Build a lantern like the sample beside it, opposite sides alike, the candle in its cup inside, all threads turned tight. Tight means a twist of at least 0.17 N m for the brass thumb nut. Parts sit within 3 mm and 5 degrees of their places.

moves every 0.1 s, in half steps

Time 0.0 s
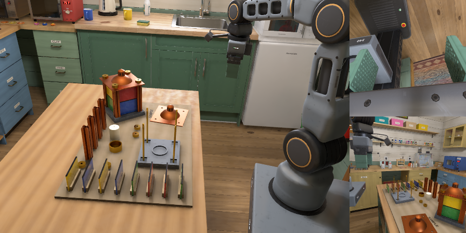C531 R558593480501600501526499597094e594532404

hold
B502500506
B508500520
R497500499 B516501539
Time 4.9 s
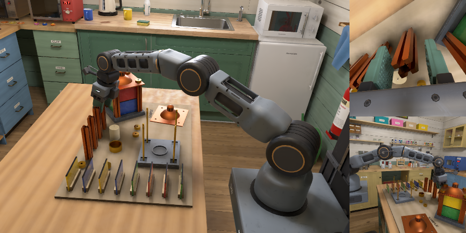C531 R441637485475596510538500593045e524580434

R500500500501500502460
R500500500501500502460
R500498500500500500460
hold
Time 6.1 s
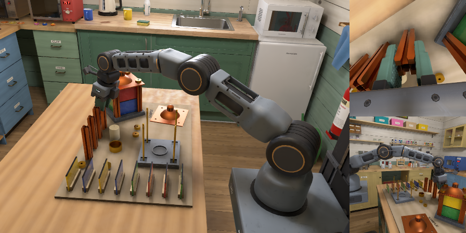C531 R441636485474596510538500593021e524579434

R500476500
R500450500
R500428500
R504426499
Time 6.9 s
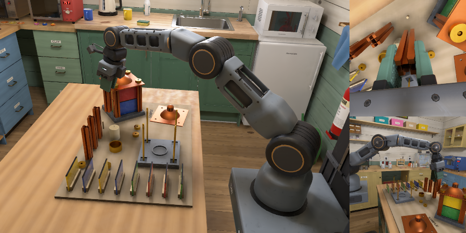C531 R450615483474596510534500594021e533563430

R593472476500488500500
R593472476499488498500
R596472478499490498500
R596474478499490498500
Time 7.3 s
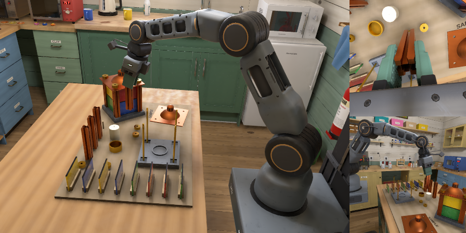C531 R471608477473596507526500597021e550546422

R594474478500490500500
R593472476500488500500
R595472476499488498500
R594472478499490498500
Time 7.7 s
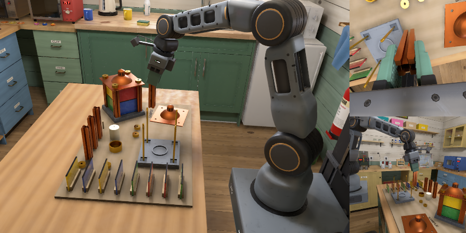C531 R492603472472596505518500598021e566536413

R594472478500490500500
R592472479500488500500
R592472479499488498500
R592472479499490498500
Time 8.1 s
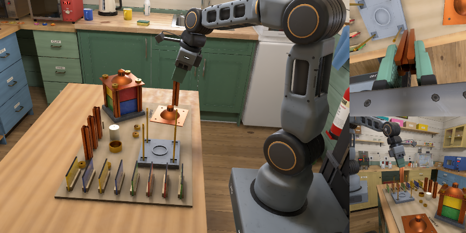C531 R513597467472596503509499600021e579532402

R583476482499490498500
R565480486499492498500
R542486492
R524492496500498500500
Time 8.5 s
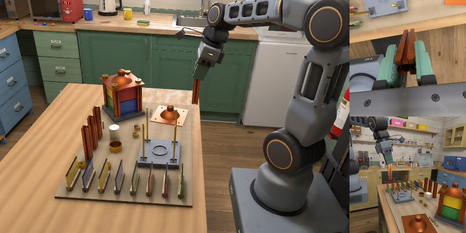C531 R527593464472596502504500600021e586532393

R510498499500498500500
hold
R498498501
hold
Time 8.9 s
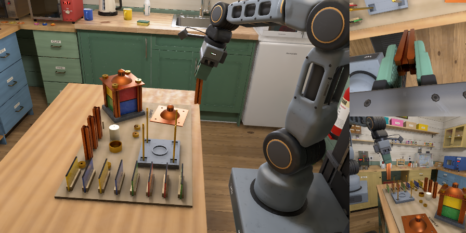C531 R529593463472596501503500600021e586532392

hold
hold
R479500494
R458500487
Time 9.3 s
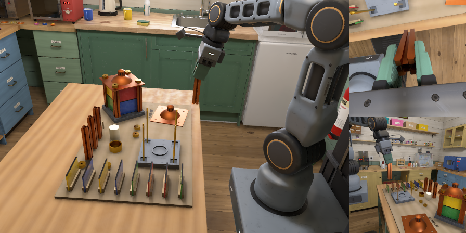C531 R526592463472596501503499600021e586532393

R445502483
R445504481
R450506483
R455510486
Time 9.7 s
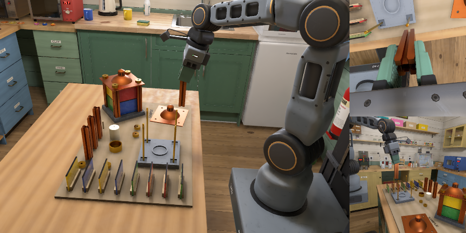C531 R514594459472596501503499600021e584532396

R472512493
R493514498
R502514499
R502514499
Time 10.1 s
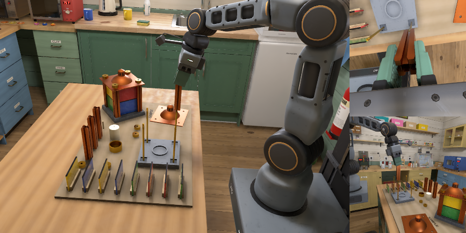C531 R512597458472596501503499600021e582532397

hold
hold
hold
hold
R500522500
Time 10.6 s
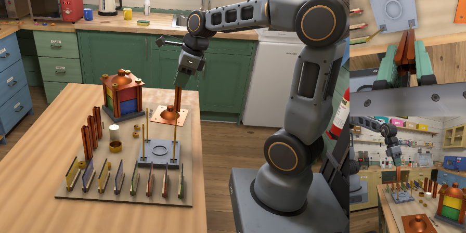C531 R512598458472596501503499600021e582532398

R500546500
R502562499
R502570499
R502574499
